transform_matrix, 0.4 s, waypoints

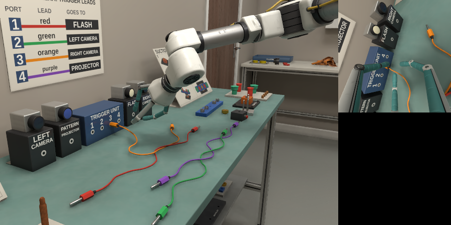R 728 -62 82, 77 -5 -63, -63 5 -78, 36, tips 0 -24 199, 21 12 200, -21 13 200. Base. Camera -27 539 371, 68 -67 -28, -70 -71 0
matrix: -0.070 -0.628 0.775 0.728 -0.998 0.048 -0.051 -0.062 -0.005 -0.776 -0.630 0.082; gripper: 0.036; thumb: 0.000 -0.024 0.199; index: 0.021 0.012 0.200; middle: -0.021 0.013 0.200
base: 0.000 0.000 0.000

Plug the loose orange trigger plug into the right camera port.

matrix: -0.562 -0.570 0.600 0.692 -0.827 0.393 -0.402 -0.137 -0.007 -0.722 -0.692 0.077; index: 0.021 0.012 0.199
